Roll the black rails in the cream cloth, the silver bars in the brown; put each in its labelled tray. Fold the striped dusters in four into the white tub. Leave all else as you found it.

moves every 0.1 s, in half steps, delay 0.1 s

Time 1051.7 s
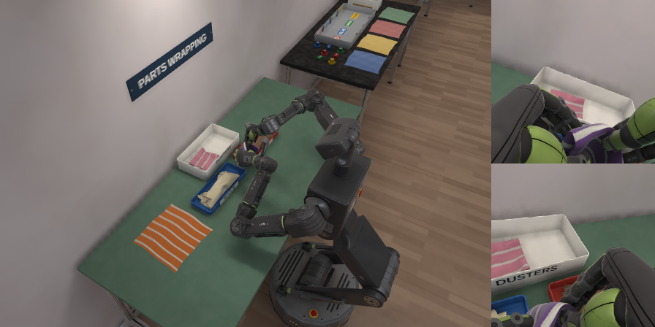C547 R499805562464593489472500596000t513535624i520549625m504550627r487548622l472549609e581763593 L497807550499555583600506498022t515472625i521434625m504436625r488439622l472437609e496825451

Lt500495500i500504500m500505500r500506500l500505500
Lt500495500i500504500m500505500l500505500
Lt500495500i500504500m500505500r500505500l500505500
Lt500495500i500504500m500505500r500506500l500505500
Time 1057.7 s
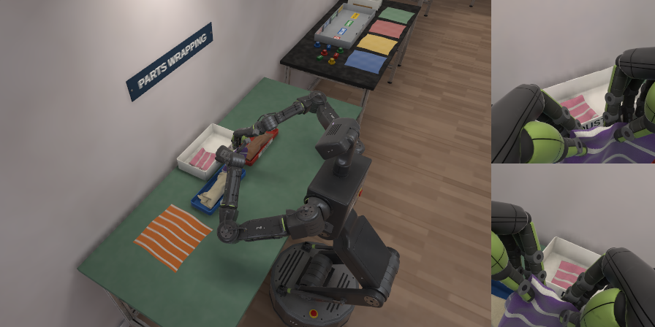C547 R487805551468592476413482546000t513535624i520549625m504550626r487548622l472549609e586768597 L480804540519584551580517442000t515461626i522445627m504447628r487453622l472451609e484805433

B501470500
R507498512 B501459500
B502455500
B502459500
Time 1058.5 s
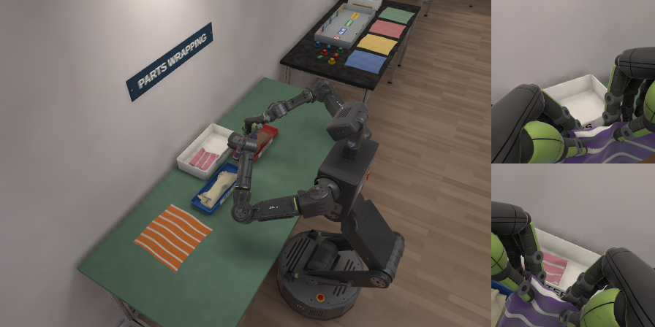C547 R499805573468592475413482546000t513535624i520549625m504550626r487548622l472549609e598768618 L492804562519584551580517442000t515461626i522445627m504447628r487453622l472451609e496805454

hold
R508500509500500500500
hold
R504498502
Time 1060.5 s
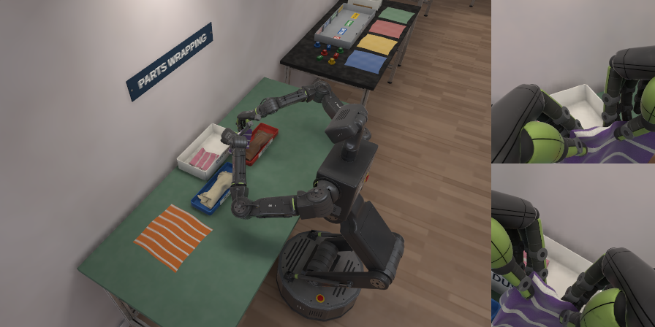C547 R492806585475596489412482543000t513535624i520549625m504550626r487548622l472549609e595767616 L485805574524580555578517440000t515461626i522445627m504447628r487453622l472451609e497806463

R499498506 L499498506
hold
L502496499501498502500
hold
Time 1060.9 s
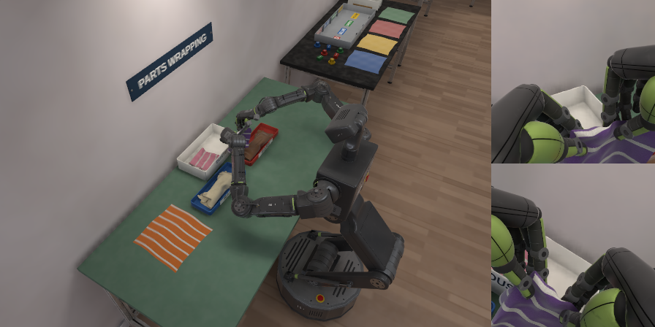C547 R491806587477597490411483542000t513535625i520549625m504550626r487548622l472549609e594767615 L484805575525580555578517440000t515461626i522445627m504447628r487453622l472451609e498806465

L502498496500500500500
hold
hold
L502498499
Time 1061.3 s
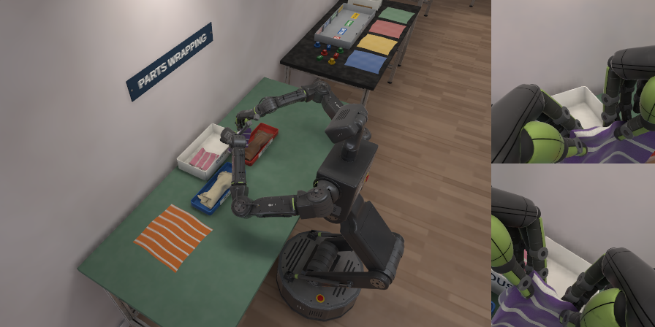C547 R491806587476597490411483543000t513535625i520549625m504550626r487548622l472549609e594767615 L484805575525580555578517440000t515461626i522445627m504447628r487453622l472451609e498806464

hold
hold
hold
hold
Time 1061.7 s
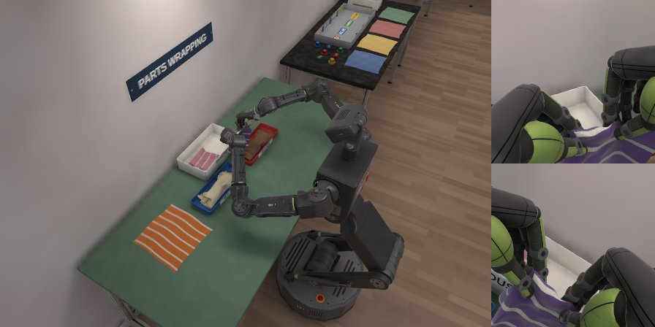C547 R491806587476597490411483543000t513535625i520549625m504550626r487548622l472549609e594767615 L484805575525580555578517440000t515461626i522445627m504447628r487453622l472451609e498806465

hold
R493500504 L491502505
R481502512e490502495 L481506512
R472506520501500502500e483502492 L474512518501498502500
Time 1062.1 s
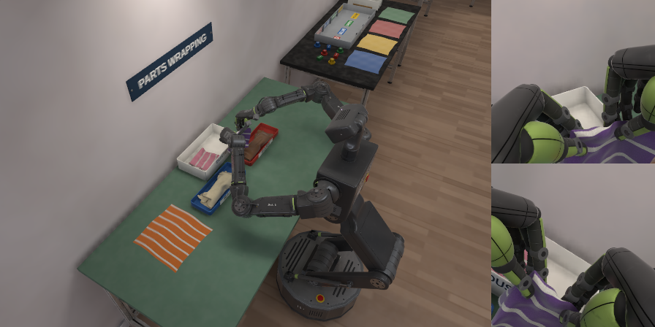C547 R490807588476597490411483543000t513535625i520549625m504550626r487548622l472549609e593767615 L483806576525580555578517440000t515460626i522445627m504447628r487453622l472451609e498806465

R467506523 L470514523501496502500
R464510522501498502500 L467516523
R466512521 L466518521501498502500
R468514520502500503500 L469520522
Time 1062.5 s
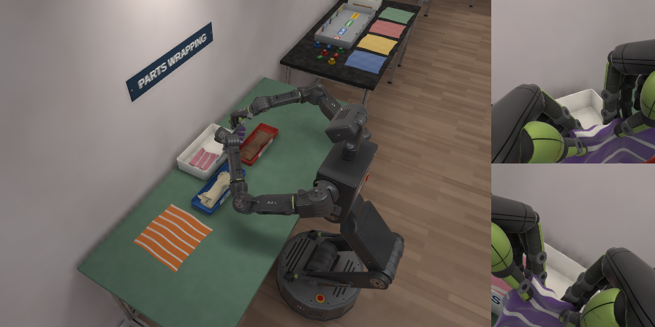C547 R482809593476597490411482542000t513535625i520549625m504550626r487548622l472549609e589768613 L475810581523580556579518441000t515460626i522445627m504447628r487453622l472451609e498806469

R470516521500500504500 L469520519501498502500
R471520518500500504500 L471520518502498503500
R473522517503500505500 L473524517
R474524516 L473526514
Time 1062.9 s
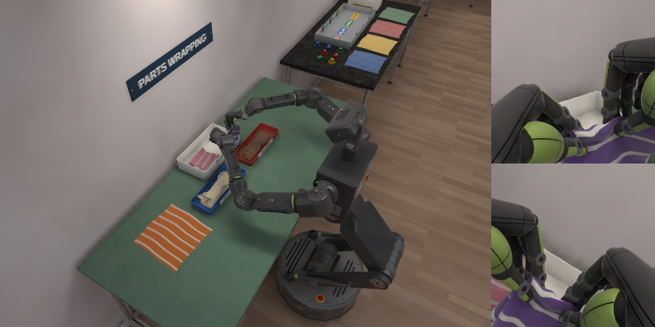C547 R475814597474596491411480541000t513535625i520549625m504550626r487548622l472549609e585772611 L468815586522580557579520442000t515460626i522445627m504447628r487453622l472451609e500806474

R476526515502500503500 L475526513501498502500
R478526514500500504500e484518489 L480526513504498502500
R481528512500500504500e484516489 L481528512502500503500
R483528510502500503500 L483528510502500503500
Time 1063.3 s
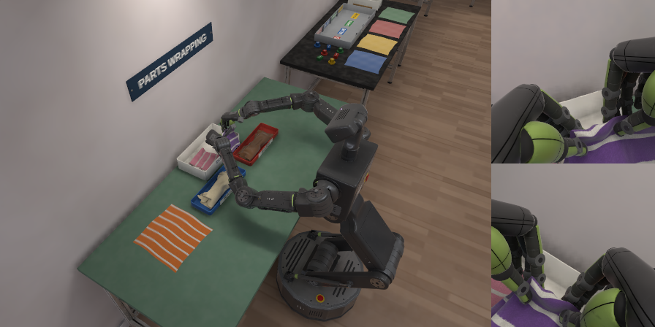C547 R469820601471595492412477541000t513535624i520549625m504550626r487548622l472549609e581776609 L462821590521579558579521443000t515460626i522445627m504447628r487453622l472451609e502807478

R483530510502502503500 L484530508502500503500
R485528509502502503500 L485528509502500503500
R486528508502500503500 L485526509502500503500
R486526508503500505500 L486526508502500503500
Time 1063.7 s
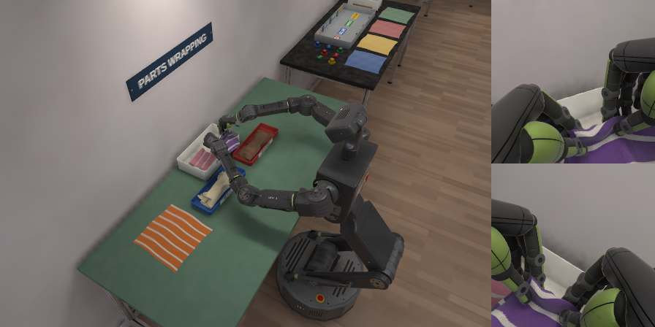C547 R465827603469595493412475541000t513535624i520549625m504550626r487548622l472549609e578781607 L458828592519579559578524443000t515460626i522445627m504447628r487453622l472451609e503809482

R486526508 L488526507502500503500
R486524508502500503500 L487524506502498503500
R488522507500500504500 L490522506502498503500
R490522506500500504500 L490520506504500502500
